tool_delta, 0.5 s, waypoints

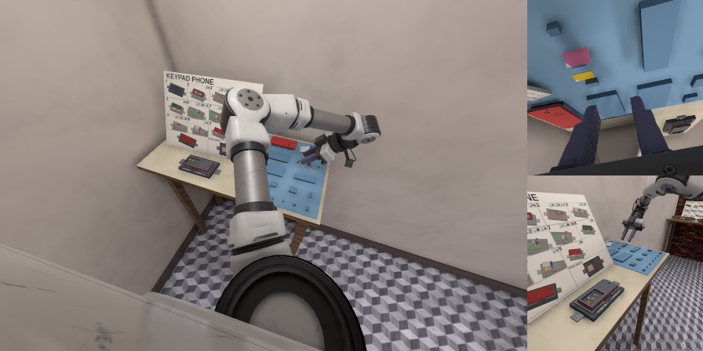R 158 471 485, -61 75 26, -37 2 -93, 33. Camera 531, 0 77 64, 100 0 0

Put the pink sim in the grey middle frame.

R553477487501490501500
